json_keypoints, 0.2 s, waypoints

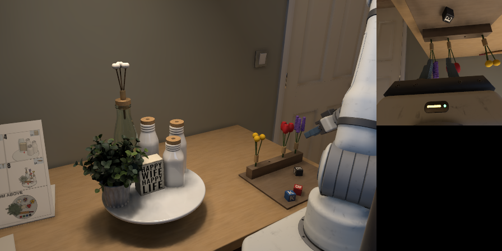R 390 -343 170, 75 0 -66, 0 100 1, 34. Base. Camera -210 559 591, 79 -49 -37, -53 -85 0
{"arm": {"points": [300.1, -342.9, 249.0, 389.9, -369.5, 169.4, 390.2, -315.9, 169.9]}, "base": [0.0, 0.0, 0.000]}

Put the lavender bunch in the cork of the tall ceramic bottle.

{"arm": {"points": [314.0, -365.0, 204.6, 409.5, -393.5, 132.5, 410.6, -339.9, 132.8]}, "base": [-0.1, 0.0, 0.000]}
